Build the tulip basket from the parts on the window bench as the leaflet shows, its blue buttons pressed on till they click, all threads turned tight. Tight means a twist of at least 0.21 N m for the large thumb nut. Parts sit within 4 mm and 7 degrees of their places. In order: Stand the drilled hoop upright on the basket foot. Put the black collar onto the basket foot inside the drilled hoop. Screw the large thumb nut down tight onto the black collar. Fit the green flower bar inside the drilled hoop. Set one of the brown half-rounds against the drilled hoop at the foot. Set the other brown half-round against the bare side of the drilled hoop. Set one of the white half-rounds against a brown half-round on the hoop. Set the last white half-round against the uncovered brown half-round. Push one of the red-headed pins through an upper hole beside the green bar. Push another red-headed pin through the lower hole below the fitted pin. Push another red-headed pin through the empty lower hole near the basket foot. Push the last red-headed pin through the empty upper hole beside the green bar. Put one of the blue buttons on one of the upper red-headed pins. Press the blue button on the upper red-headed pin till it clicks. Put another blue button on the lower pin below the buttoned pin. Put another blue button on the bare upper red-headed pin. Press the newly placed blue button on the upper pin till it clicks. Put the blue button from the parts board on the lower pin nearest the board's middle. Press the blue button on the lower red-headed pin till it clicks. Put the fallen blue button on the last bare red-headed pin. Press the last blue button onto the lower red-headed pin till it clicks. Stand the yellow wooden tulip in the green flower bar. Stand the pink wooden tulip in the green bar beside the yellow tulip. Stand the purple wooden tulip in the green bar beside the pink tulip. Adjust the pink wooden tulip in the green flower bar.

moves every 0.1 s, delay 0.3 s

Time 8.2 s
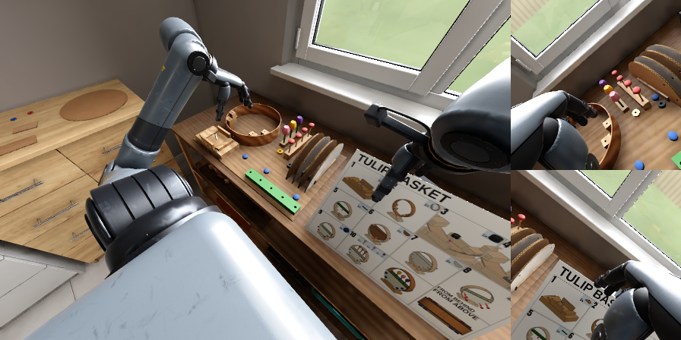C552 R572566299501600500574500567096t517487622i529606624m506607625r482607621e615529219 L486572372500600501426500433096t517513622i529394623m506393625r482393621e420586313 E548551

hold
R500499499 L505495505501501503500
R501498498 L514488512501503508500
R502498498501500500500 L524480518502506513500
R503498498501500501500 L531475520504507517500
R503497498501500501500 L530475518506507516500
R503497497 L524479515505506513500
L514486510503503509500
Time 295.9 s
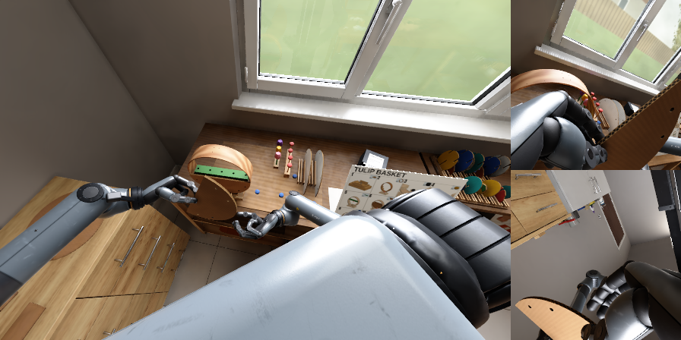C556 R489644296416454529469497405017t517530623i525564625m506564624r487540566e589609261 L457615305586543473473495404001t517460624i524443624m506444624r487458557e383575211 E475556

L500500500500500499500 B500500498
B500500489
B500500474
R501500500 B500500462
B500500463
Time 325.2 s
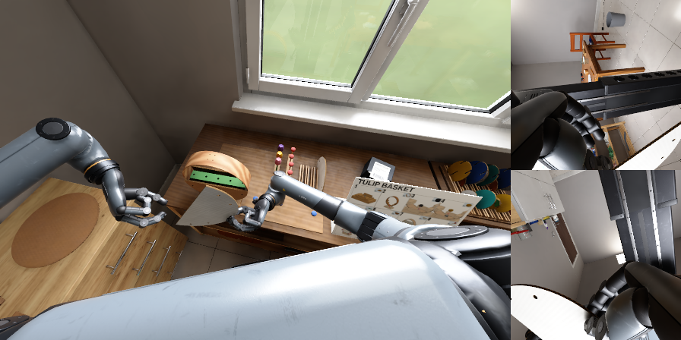C558 R482632291420441494507501400000t517539622i524555624m506554624r487542557e578611274 L443603289579561505494500600020t516472624i525435624m506435624r487460566e376560230 E490557

hold
Rt501513496r500501499
hold
hold
hold
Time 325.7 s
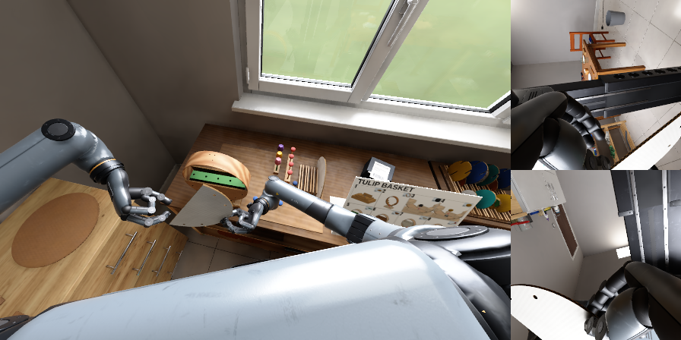C557 R480633291421439495506500400000t517539622i524555624m506554624r487542557e577611274 L443603289579561505494500600020t516472624i525435624m506435624r487460566e376560231 E490557

L508506504497502499500
L514512508493504498500
L516513509494504498500
L515512506496502499500
L513510502498501500500
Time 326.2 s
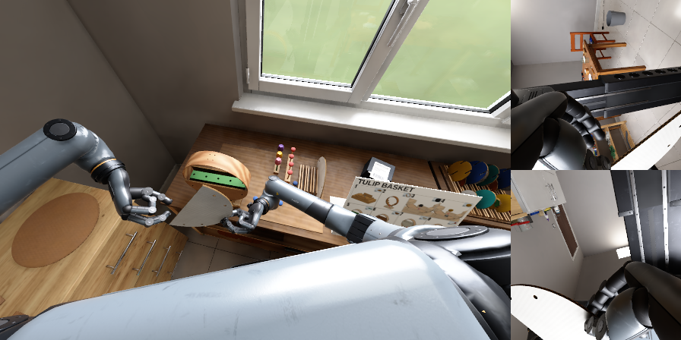C557 R480633291420440495506500400000t517539623i524555624m506554624r486543556e577611275 L446605290580560501496503600020t516472624i525435624m506435624r487460566e378566236 E490557

L511507499
L507504498
hold
hold
hold
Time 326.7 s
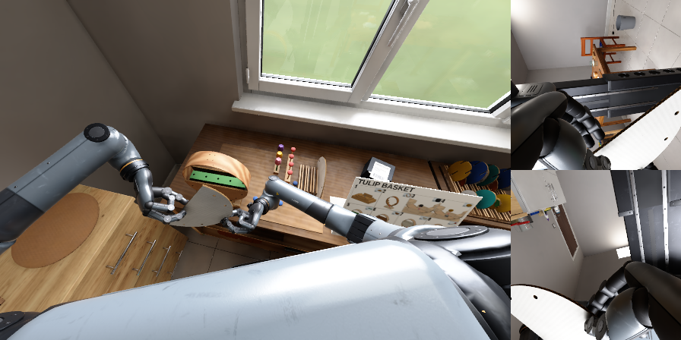C557 R480633291420440495506500400000t517539623i524555624m506554624r486543556e577611274 L453610292581559495499509600020t516472624i525435624m506435624r487460566e380572240 E490557

Lt500494500i500504500m500504500
hold
Lt500494500i500505500m500504500
Lt500495500i500505500m500505500
Lt500495500i500505500
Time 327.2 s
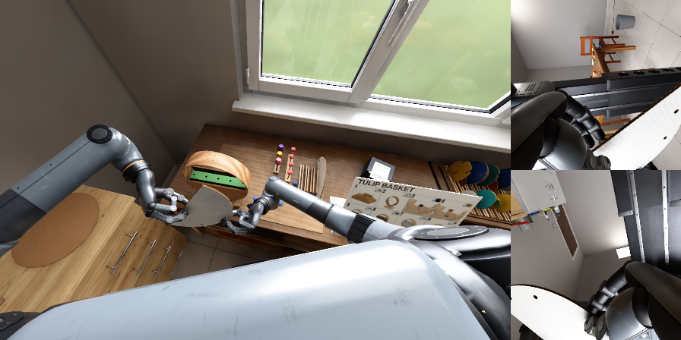C557 R480633291420440495506500400000t517539623i524555624m506554624r486543556e577611274 L453611292581559496499509600016t516469624i525437625m506437624r487460566e380572240 E490557

Lt500495500i500505500m500505500
Lt500495500i500505500m500505500
Lt501500500i500502500m500505500
Lt501496498i500502499m500501499
Lt501489496i500504498m500502498r500500498
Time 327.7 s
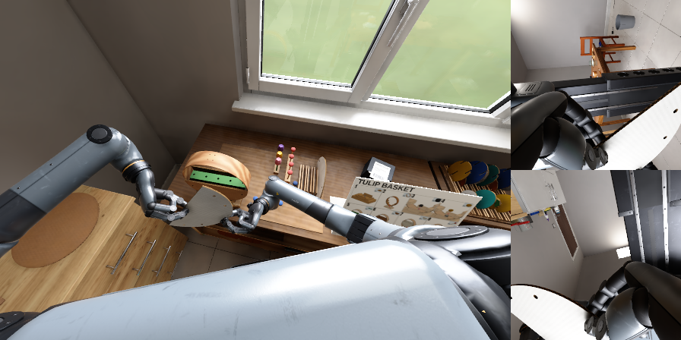C557 R480633291420440495506500400000t517539623i524555624m506554624r486543556e577611274 L453611292581559496499509600002t516462624i524444625m506443625r487460566e380572240 E490557

Lt502483494i499507497m500505497r500500497
Lt502483494m500506497r500500497
Li499508497r500500497
Lm500507497r500500497
Lr500500497
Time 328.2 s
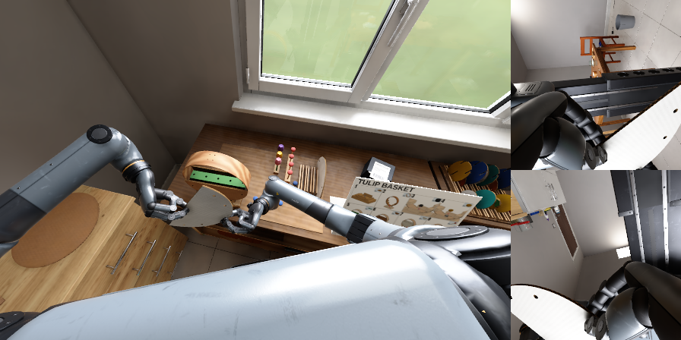C557 R480633291420440495506500400000t517539623i524555624m506554624r486543556e577611274 L453611292581559496499509600000t516460623i524445625m506445624r487460564e380572240 E490557

Lr500500497
hold
Rt500507498i500496499m500497499 Lr500499498
Rt499500500i500499500m500499500
Rt500499500i500501500m500501500
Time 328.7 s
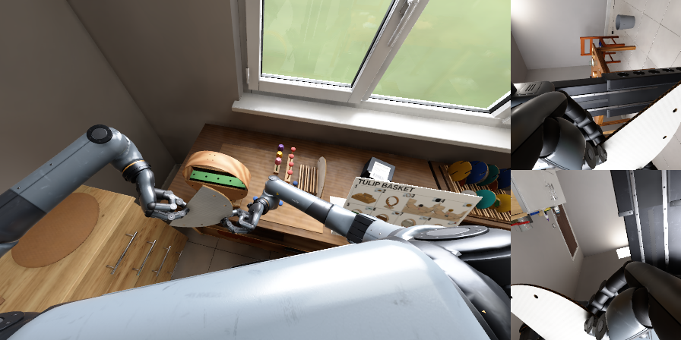C557 R480633291420440495506500400000t517539623i524555624m506554624r486543556e577611274 L453611292581559496499509600000t516460623i524445625m506445624r487460559e380572240 E490557

Rt500499500i500502500m500502500 Lt502485495r500499499
Rt500498500i500502500m500503500
Rt500498500i500503500m500503500
Rt500493500i501506500m500507500r500498504 Lr500499499
Rr500499505
Ri500504500m500505500r500499505
Ri500502500r500499506
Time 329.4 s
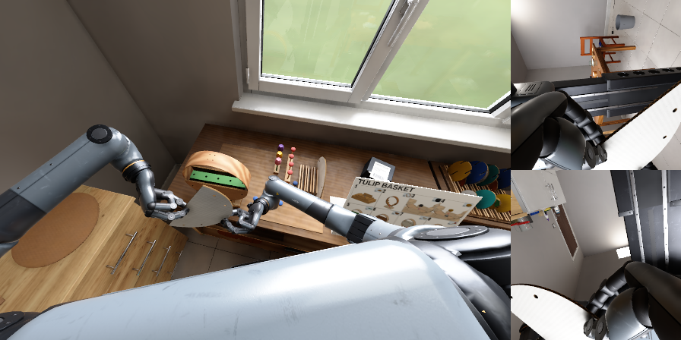C557 R480633291420440495506500400007t517535623i525559624m506558625r486543556e577611274 L453611292581559496499509600000t516460624i524445625m506445624r487458557e380572240 E490557

R505503500
R513509500r500499504
R517514498500501499500
R517515492500504498500
R512513482499507497500r500500501
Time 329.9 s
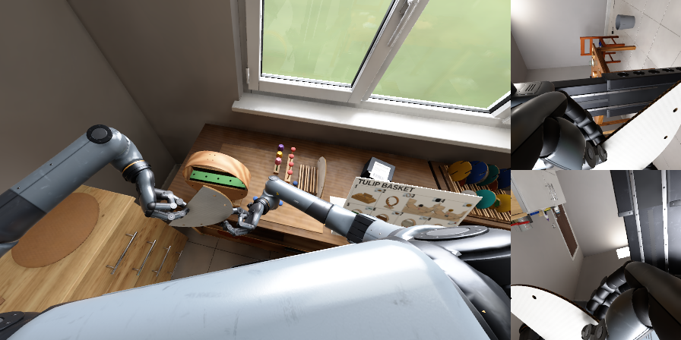C557 R482634291420440495506500400018t517530623i525564624m506564625r487541565e578611274 L453611292581559496499509600000t516460624i524445625m506445625r486457557e381572240 E490557

R502507471499510495500
R492501470498510494500
R486496478498508495500
R487495489499505497500
hold
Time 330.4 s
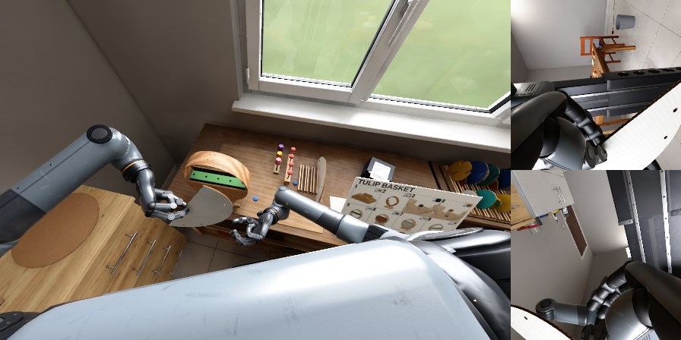C558 R486640282417445506494498400018t517530623i525564624m506564625r487540567e587611262 L453611292581559496499509600000t516460624i524445625m506445625r486457557e380572240 E490557

hold
hold
hold
B500500498
B500500492
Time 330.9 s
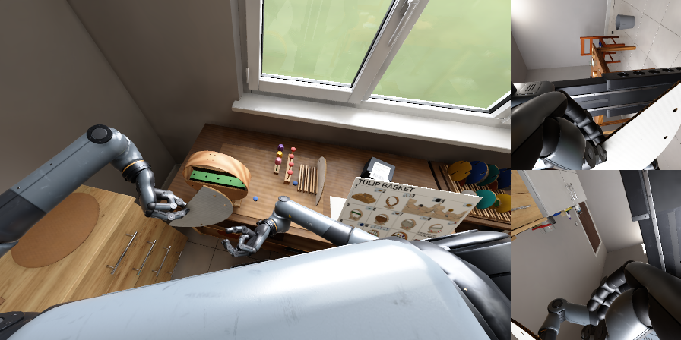C558 R482639278415448512488497401018t517530623i525564624m506564625r487540567e588611258 L453611292581559496499509600000t516460624i524445625m506445625r486457557e381572240 E490557

B500500482
B500500470
L502500501 B500500461
B500500453
B500500447
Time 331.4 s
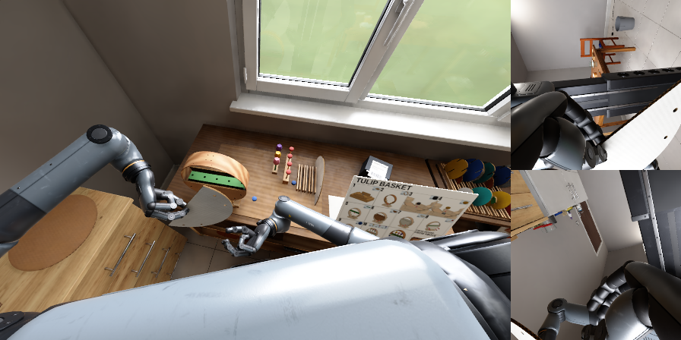C557 R483639278415448512488497401018t517530623i525564624m506564625r487540567e589611258 L453611292581559496499509600000t516460624i524445625m506445625r486457557e381572242 E490557

B500500440
B500500434
B500500428
R501500500 B500500424
B500500421
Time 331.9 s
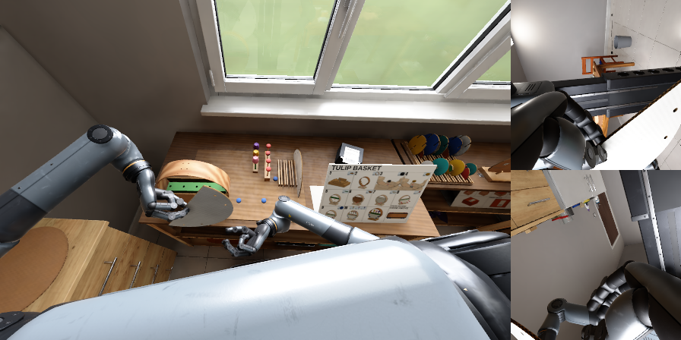C557 R483639278415448512488497401018t517530623i525564624m506564625r487540567e589611257 L453611292581559496499509600000t516460624i524445625m506445625r486457557e381572243 E490557

L501500500 B500500419
B500500418
B500500419
B500500421
B500500423
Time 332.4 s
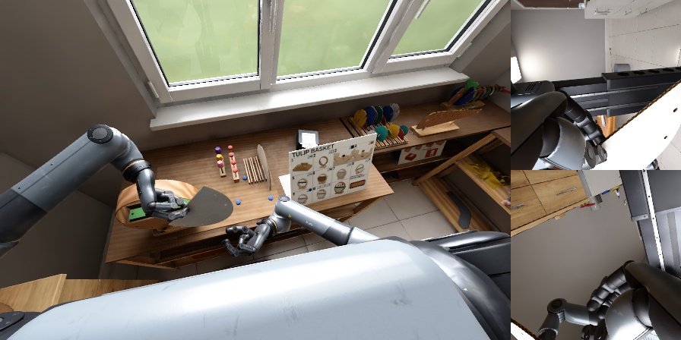C558 R483639278415448512488497401018t517530623i525564624m506564625r487540567e590611256 L453611292581559496499509600000t516460624i524445625m506445625r486457557e381572244 E490557

B500500427
B500500432
B500500439
B500500446
B500500454
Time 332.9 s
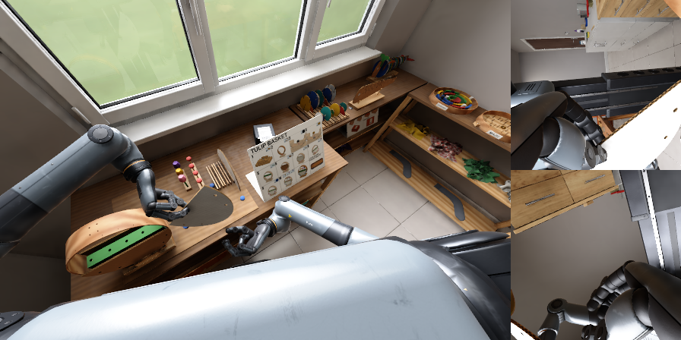C558 R483639278415448512488497401018t517530623i525564624m506564625r487540567e589611257 L453611292581559496499509600000t516460624i524445625m506445625r486457557e381572243 E490557

B500500462
L499500499 B500500471
B500500480
B500500490
L499499499
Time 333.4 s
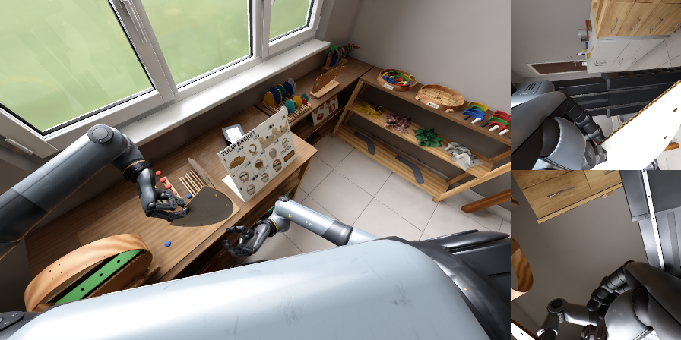C558 R483639278415448512488497401018t517530623i525564624m506564625r487540567e589611258 L453611292581559496499509600000t516460624i524445625m506445625r486457557e381572241 E490557

R499500500
hold
hold
hold
E502500
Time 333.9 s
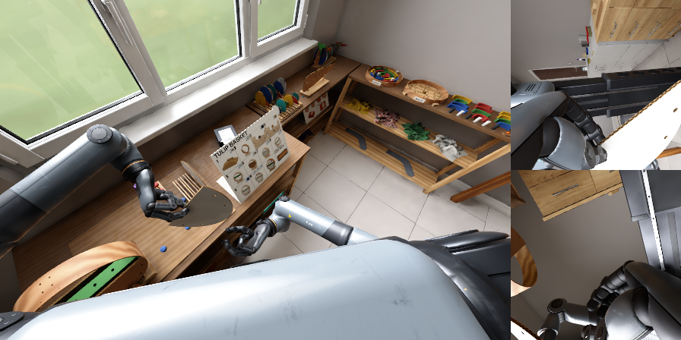C557 R482639278415448512488497401018t517530623i525564624m506564625r487540567e588611259 L453611292581559496499509600000t516460624i524445625m506445625r486457557e380572240 E490557

Lm500508496 E515500
E539499
E570499
E602498
E628497
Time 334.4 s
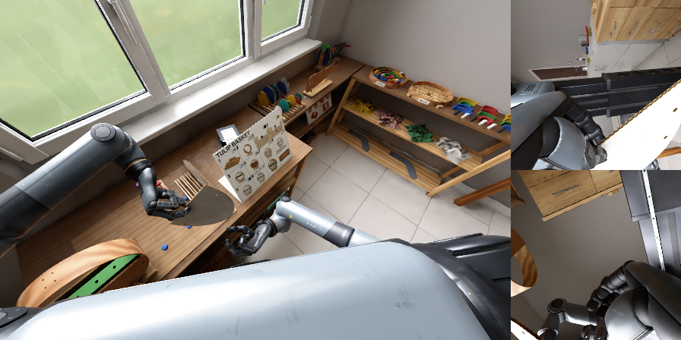C557 R485639279416448517482497402018t517530623i525564624m506564625r487540567e590611254 L456611294580559491505509600000t516460624i524445625m506445624r486457557e381572247 E493557

E646497
E655497
E654497
E644497
E624498
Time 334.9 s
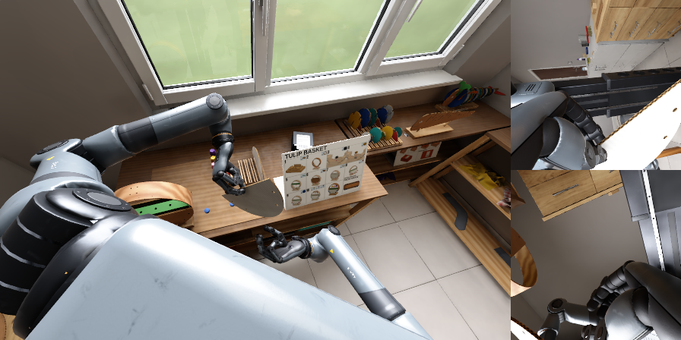C557 R519639280445448565425497434018t517530623i525564624m506564625r487540567e584611195 L506611310557559443566509575000t516460624i524445625m506445624r486457557e417572320 E532556

E596498
E562499
hold
hold
hold
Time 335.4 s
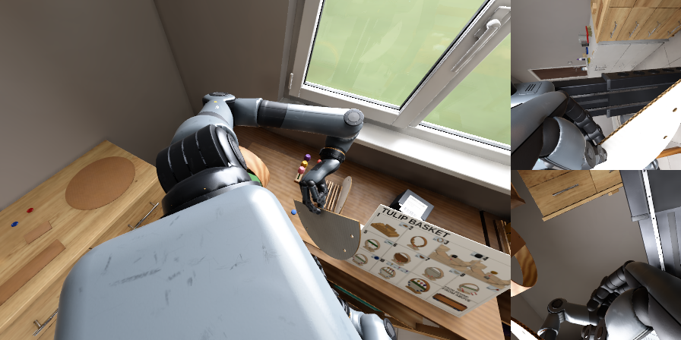C556 R544639261495448585400497492018t517530623i525564624m506564625r487540567e547612154 L552611293512559420597509521000t516460624i524445625m506445624r486457557e487572354 E568555

hold
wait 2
L499500502
L498502514503498501500
L496504528507495502500
L495506540511492502500
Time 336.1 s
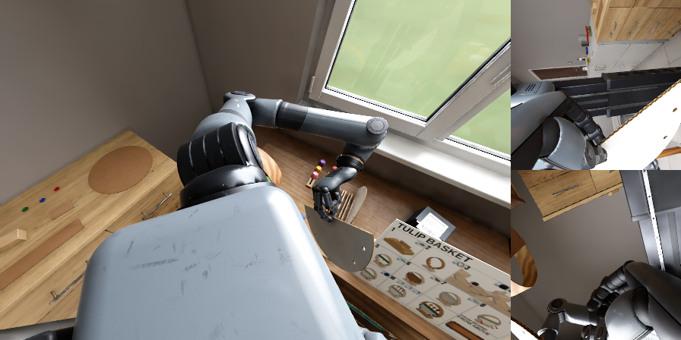C556 R546639259498448585400497497018t517530623i525564624m506564625r487540567e543612152 L554611291508559420598509516000t516460624i524445625m506445624r486457557e492572354 E571555

L495510549513491501500
L497513552515491500500e485476505
L498515552515490500500
L497516553515490501500
L496517552514491502500
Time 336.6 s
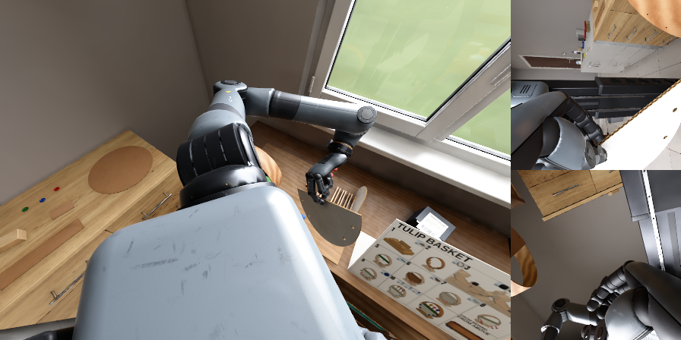C556 R546639259498448585400497497018t517530623i525564624m506564625r487540567e543612152 L553615311516572432595507530000t516460624i524445625m506445624r486457557e484562357 E571555

L492518552513490504500
L487518551511489507500
L481518549510489510500
L476517546509488511500e497495500
L469516542509487512500e495493500
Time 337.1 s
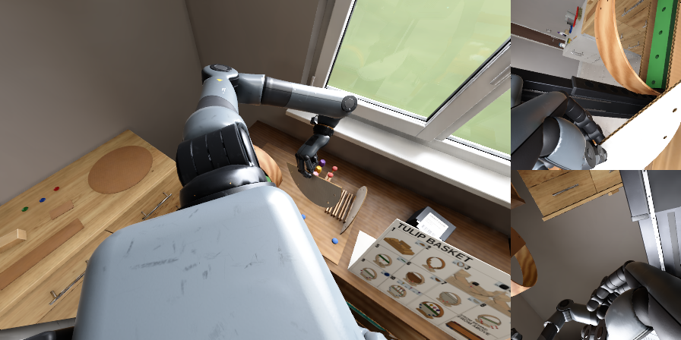C556 R546639259498448585400497497018t517530623i525564624m506564625r487540567e543611152 L550625340523587457587501549000t516460624i524445625m506445624r486457557e480557357 E571555

L464515539509487514500e495492500
L458515534509487514500
L455514529509488513500
L453516520509489512500
L454518511509490511500
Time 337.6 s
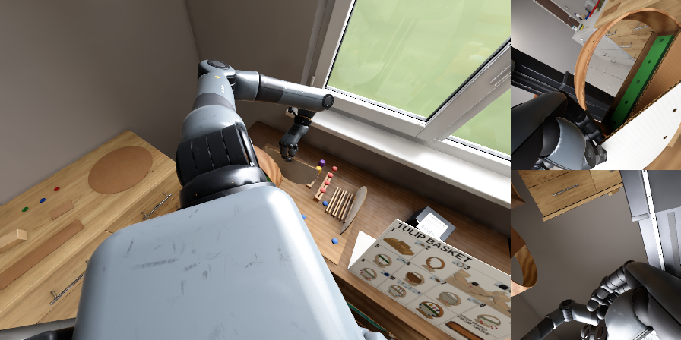C556 R546639259498448585400497497018t517530623i525564624m506564625r487540567e543612152 L534634365510597476572510569000t516460624i524445625m506445624r486457557e477553357 E571555

L463518499507493507500
L475517491504496504500
L487510492502498502500
hold
hold
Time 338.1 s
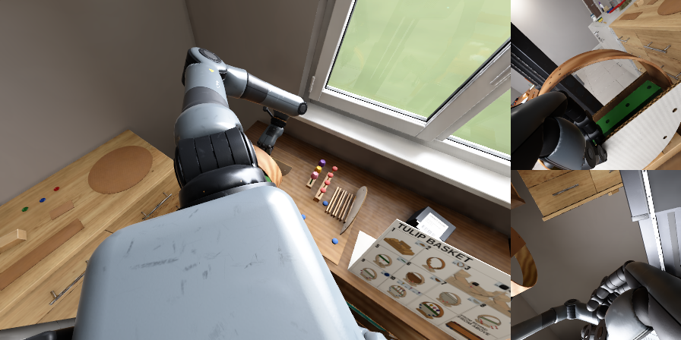C556 R546639259498448585400497497018t517530623i525564624m506564625r487540567e543612152 L511644372495599490556511582000t516460624i524445625m506445624r486457557e471548356 E571555

L501500500
hold
hold
hold
L496502495499502500500
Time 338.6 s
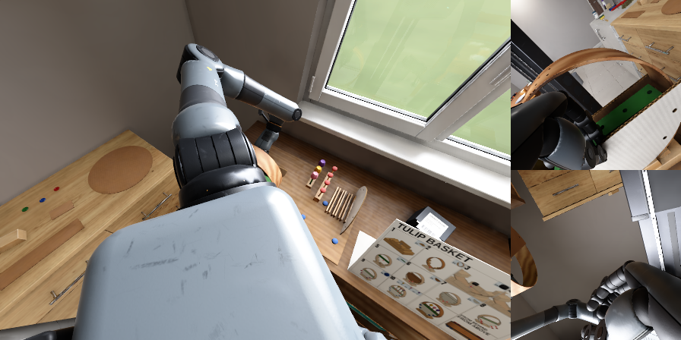C556 R546639259498448585400497497018t517530623i525564624m506564625r487540567e543612152 L509646370494599491555510583000t516460624i524445625m506445624r486457557e470547356 E571555

L492504491499503499500
L492504491500502499500
L495504493
L499504496
L500503498498500501500
L499502500
